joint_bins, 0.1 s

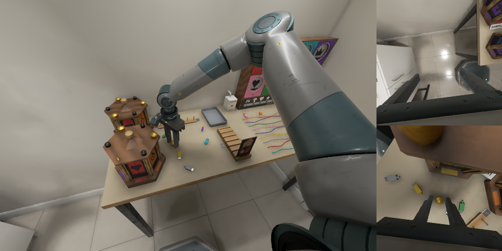R joints 114 16 -129 103 -72 55 132, 575 -68 17, 0 0 -100, 85 53 0, 42. L joints -7 118 19 101 119 -94 18, 458 536 295, 0 0 -100, 0 -100 0, 128. Torso joints 595. Base. Head -16 42. Camera 135 -21 527, 71 -21 -67, -27 -96 0

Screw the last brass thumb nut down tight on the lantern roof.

128 128 128 128 128 128 128 3 128 128 128 128 128 128 128 255 128 128 128 128 128 128
